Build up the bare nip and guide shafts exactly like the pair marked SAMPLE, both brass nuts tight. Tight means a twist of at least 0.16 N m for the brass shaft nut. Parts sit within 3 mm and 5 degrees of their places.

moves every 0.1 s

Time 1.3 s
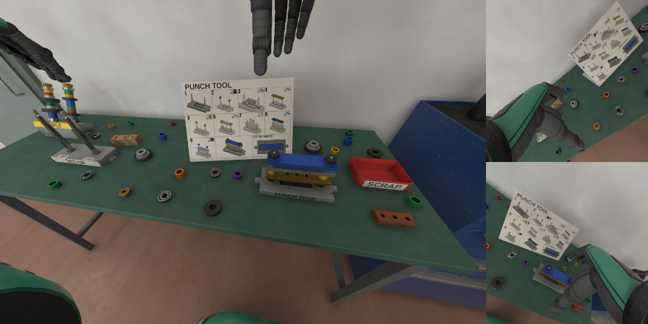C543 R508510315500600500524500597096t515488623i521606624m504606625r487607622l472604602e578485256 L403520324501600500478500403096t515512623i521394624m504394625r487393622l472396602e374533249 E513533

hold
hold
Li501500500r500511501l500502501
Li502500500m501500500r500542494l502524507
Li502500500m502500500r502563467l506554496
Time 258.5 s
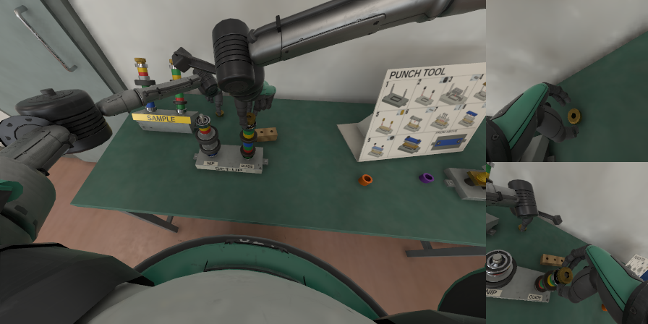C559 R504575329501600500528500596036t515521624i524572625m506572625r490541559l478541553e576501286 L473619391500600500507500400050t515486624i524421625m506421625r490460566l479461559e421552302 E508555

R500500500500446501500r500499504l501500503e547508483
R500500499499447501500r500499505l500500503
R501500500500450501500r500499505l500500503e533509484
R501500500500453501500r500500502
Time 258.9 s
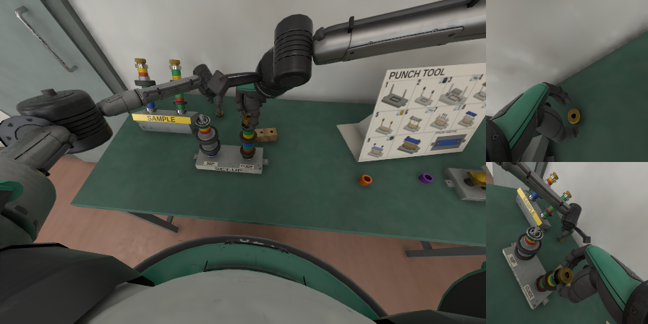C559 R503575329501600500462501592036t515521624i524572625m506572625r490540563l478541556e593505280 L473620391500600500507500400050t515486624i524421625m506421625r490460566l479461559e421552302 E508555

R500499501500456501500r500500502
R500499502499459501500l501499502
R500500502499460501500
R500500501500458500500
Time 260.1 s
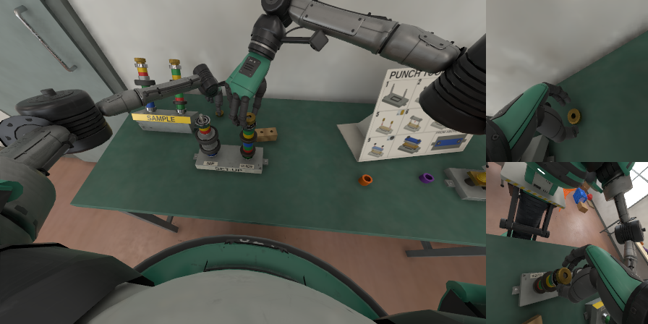C559 R504575329499600499444499417036t515521624i524572625m506572625r490540566l479540559e572528293 L473620391500600500507500400050t515486624i524421625m506421625r490460566l479461559e421552302 E508555

R500499500501478499500
hold
hold
hold
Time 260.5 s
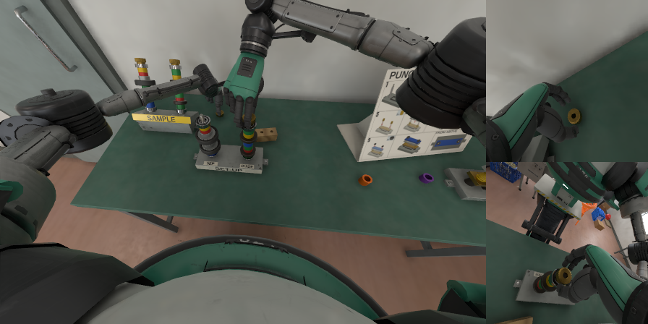C559 R504575329500600500462500408036t515521624i524572625m506572625r490540566l479540559e567528294 L473620391500600500507500400050t515486624i524421625m506421625r490460566l479461559e421552302 E508555

hold
R499500500500503499500t500502500i500498500m500498500
R500500500500506499500t500504500i500496500m500496500
R501500500500511500500i500496500m500496500
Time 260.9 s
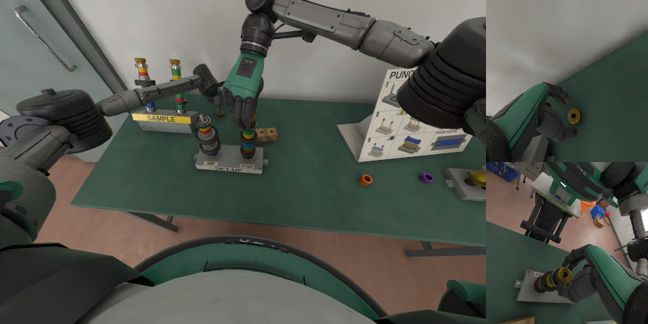C559 R504575329501600500458500409033t515522624i524571625m506571625r490540566l479540559e567528294 L473620391500600500507500400050t515486624i524421625m506421625r490460566l479461559e421552302 E508555

R501500500500518500500t500499500i500496500m500496500
R501500500500532500500i500501500m500498500e532499492
R500500500500545500500t501508499i499498500m500497499r500500499
R501500500500552500500t501516497i499493499m500494498r500500497l500500498e548495482
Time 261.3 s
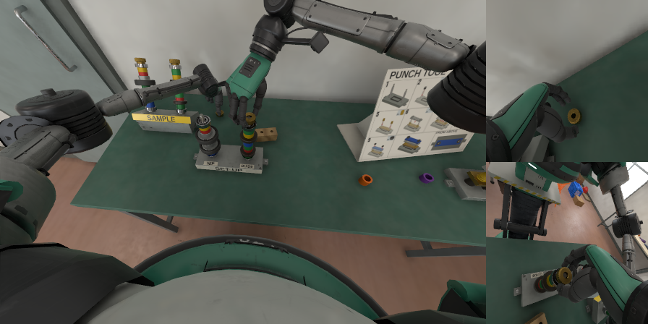C559 R504575329501600500424501435031t515523624i524570625m506568625r490540566l479540559e579528291 L473620391500600500507500400050t515486624i524421625m506421625r490460566l479461559e421552302 E508555

R501499499501554500500t502522494i498489497m500491496
R500499499501554500500t503520495r500500497l501501497e540484478
R500500499501553501500t504520495i499488497m500489496r500500497
R500499499501549501500r500500497l501501498e522467481
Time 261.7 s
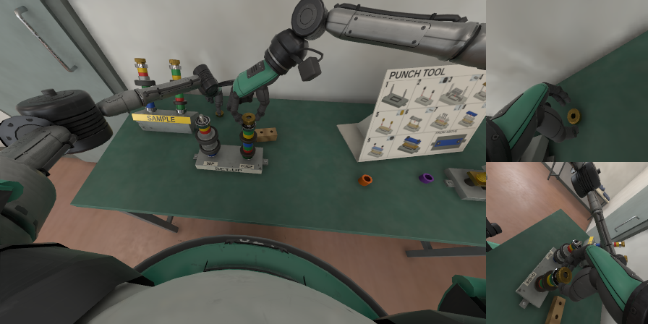C559 R504576329502600500400502507028t513525624i524568625m506567624r490540562l479540556e595522282 L473620391500600500507500400050t515486624i524421625m506421625r490460566l479461559e421552302 E508555

R500499499500545501500i499489497r500500497l500500498
R500500498500542501500t505521494r500500497l500500498e499461490
R499500498501541500500e495469494
R499500498501540499500m499490497r500501497l500501498e493488501
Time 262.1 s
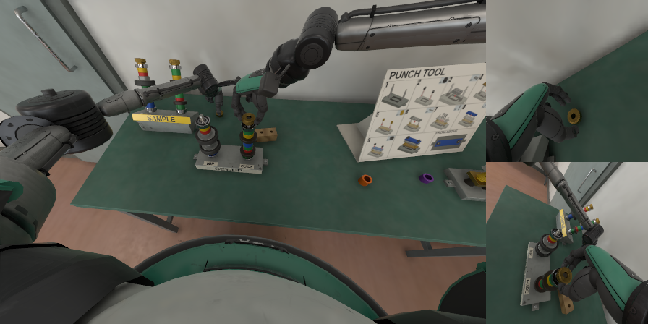C559 R504575329500600500423501564027t513525624i524568625m506567625r490540559l479541553e597507278 L473620391500600500507500400050t515486624i524421625m506421625r490460566l479461559e421552302 E508555

R499500498500543500500
R499500499500548500500
R499500499501552499500
R499500499501554499500t506520494i498489497r499501499l500500499
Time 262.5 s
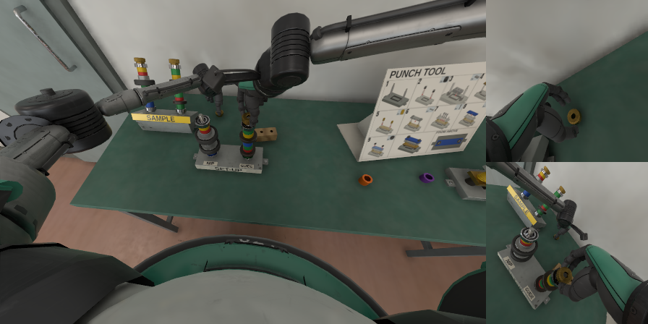C559 R504575329500600499470501595027t514525624i524568625m506567625r490541557l478542552e589505282 L473619391500600500507500400050t515486624i524421625m506421625r490460566l479461559e420552302 E508555

R499501500501554499500
R499501500500554499500e450498518
R499500500500554499500t505521494r500502499
R499500500500554499500e450500511
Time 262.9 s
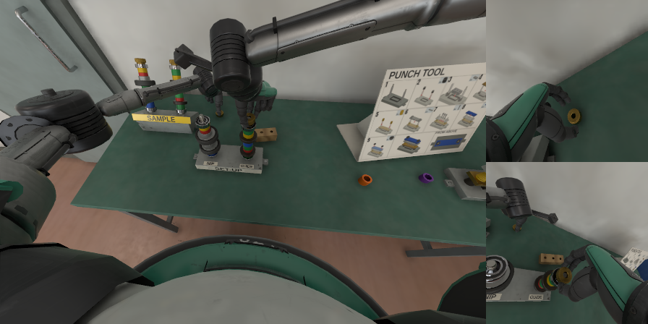C559 R504576329499600500554501584028t515525624i524568625m506567625r490542556l478542551e571505289 L473620391500600500507500400050t515486624i524421625m506421625r490460566l479461559e421552303 E508555

R499500501500554499500
R498500501500555498500
R498500501500555499500e469529510
R499500501500554499500e472525507
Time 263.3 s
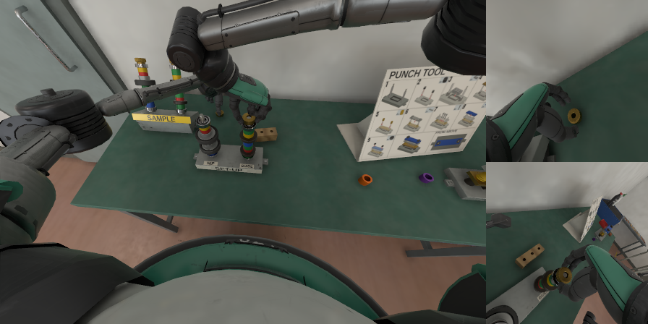C559 R504575329500600500598500522028t515525624i524569625m506567625r490543555l478542551e555510293 L473619391500600500507500400050t515486624i524421625m506421625r490460566l479461559e421552303 E508555

R500500501500547499500e477510502
R500501501500536499500e479492496
R500501500499529499500e471469488
R500501500499527500500e462459481
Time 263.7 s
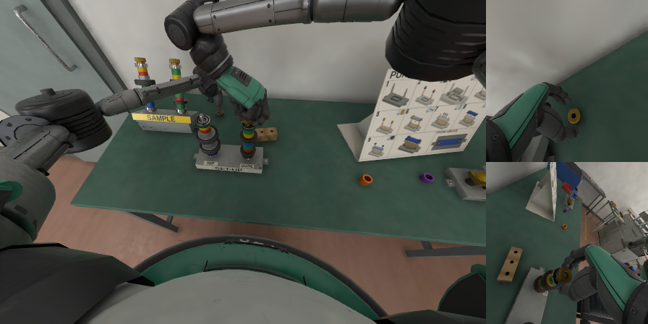C559 R504575328501600499594499467027t516525624i524568625m506566625r490543555l478542551e545507291 L473619391500600500507500400050t515486624i524421625m506421625r490460566l479461559e421552302 E508555

R500500501501521500500e467469482
R501500502501511500500
Rt502521494
hold
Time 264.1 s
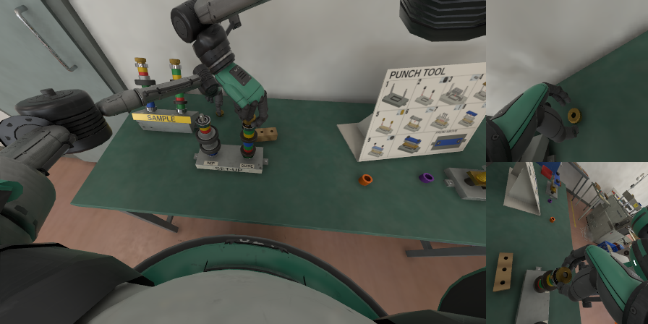C559 R504575329500600500586500449027t516525624i524568625m506566625r490543555l478542551e537500287 L473619391500600500507500400050t515486624i524421625m506421625r490460566l479461559e421552303 E508555

hold
R500500500500500500500
hold
hold
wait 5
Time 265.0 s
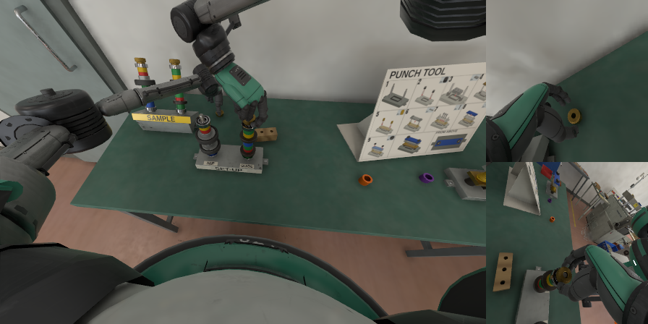C559 R504575329500600500586500449027t515525624i524568625m505566625r490543555l478542551e537500287 L473619391500600500507500400050t515486624i524421625m506421625r490460566l479461559e421552302 E508555

R501500501500492500500t501515496i499492498m500494498e505501502
R501500501500481500500t500504499i500498499m500498499e511502504
R501501501500466500500t500499500i500501500m500501500e522505507
R501501501500454500500t500499500i500501500m500501500e532509509
